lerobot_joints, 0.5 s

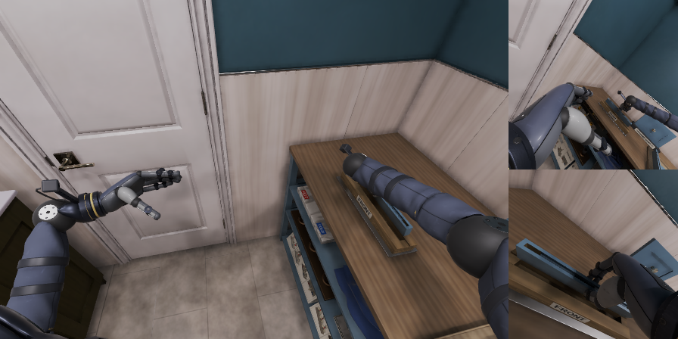R joints 73 11 -95 43 32 -84 108, 725 -247 96, 13 -22 -97, 44 -86 26, 14, tips 15 31 124, 24 59 126, 6 60 125, -10 43 56, -22 42 51. L joints -14 26 38 111 108 -72 14, 410 323 259, 13 -97 -20, -99 -11 -12, 96, tips 15 12 123, 21 -106 124, 4 -106 125, -13 -107 122, -28 -104 102. Torso joints 800. Base. Head 16 43. Camera 130 22 667, 70 20 -68, 28 -96 0
{"right_j1.pos": 73.1, "right_j2.pos": 10.7, "right_j3.pos": -94.9, "right_j4.pos": 42.6, "right_j5.pos": 32.3, "right_j6.pos": -83.6, "right_j7.pos": 108.1, "right_grip.pos": 14, "right_thumb_x.pos": 15.2, "right_thumb_y.pos": 31.0, "right_thumb_z.pos": 124.4, "right_index_x.pos": 23.5, "right_index_y.pos": 59.3, "right_index_z.pos": 126.0, "right_middle_x.pos": 6.3, "right_middle_y.pos": 59.9, "right_middle_z.pos": 125.3, "right_ring_x.pos": -9.9, "right_ring_y.pos": 43.5, "right_ring_z.pos": 55.7, "right_little_x.pos": -21.8, "right_little_y.pos": 41.9, "right_little_z.pos": 50.7, "left_j1.pos": -13.7, "left_j2.pos": 26.2, "left_j3.pos": 38.1, "left_j4.pos": 111.4, "left_j5.pos": 108.1, "left_j6.pos": -71.8, "left_j7.pos": 13.8, "left_grip.pos": 100, "left_thumb_x.pos": 15.0, "left_thumb_y.pos": 12.0, "left_thumb_z.pos": 123.1, "left_index_x.pos": 21.1, "left_index_y.pos": -105.7, "left_index_z.pos": 124.2, "left_middle_x.pos": 4.0, "left_middle_y.pos": -106.2, "left_middle_z.pos": 125.3, "left_ring_x.pos": -12.6, "left_ring_y.pos": -106.9, "left_ring_z.pos": 121.5, "left_little_x.pos": -28.2, "left_little_y.pos": -104.4, "left_little_z.pos": 102.2, "t1.pos": 799.9, "forward.pos": 0.0, "left.pos": 0.0, "turn_left.pos": 0.0, "pan.pos": 16.1, "tilt.pos": 43.1}

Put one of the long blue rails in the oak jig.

{"right_j1.pos": 71.8, "right_j2.pos": 9.7, "right_j3.pos": -94.9, "right_j4.pos": 41.5, "right_j5.pos": 31.5, "right_j6.pos": -83.0, "right_j7.pos": 109.6, "right_grip.pos": 0, "right_thumb_x.pos": 17.8, "right_thumb_y.pos": 51.9, "right_thumb_z.pos": 117.4, "right_index_x.pos": 21.3, "right_index_y.pos": 46.5, "right_index_z.pos": 121.1, "right_middle_x.pos": 5.8, "right_middle_y.pos": 51.8, "right_middle_z.pos": 121.9, "right_ring_x.pos": -10.0, "right_ring_y.pos": 43.7, "right_ring_z.pos": 55.5, "right_little_x.pos": -21.3, "right_little_y.pos": 41.5, "right_little_z.pos": 51.1, "left_j1.pos": -13.7, "left_j2.pos": 26.2, "left_j3.pos": 38.2, "left_j4.pos": 111.4, "left_j5.pos": 108.2, "left_j6.pos": -71.9, "left_j7.pos": 13.7, "left_grip.pos": 100, "left_thumb_x.pos": 15.0, "left_thumb_y.pos": 12.0, "left_thumb_z.pos": 123.1, "left_index_x.pos": 21.1, "left_index_y.pos": -105.7, "left_index_z.pos": 124.2, "left_middle_x.pos": 4.0, "left_middle_y.pos": -106.2, "left_middle_z.pos": 125.3, "left_ring_x.pos": -12.6, "left_ring_y.pos": -106.9, "left_ring_z.pos": 121.5, "left_little_x.pos": -28.2, "left_little_y.pos": -104.4, "left_little_z.pos": 102.2, "t1.pos": 800.0, "forward.pos": 0.0, "left.pos": 0.0, "turn_left.pos": 0.0, "pan.pos": 16.1, "tilt.pos": 43.1}
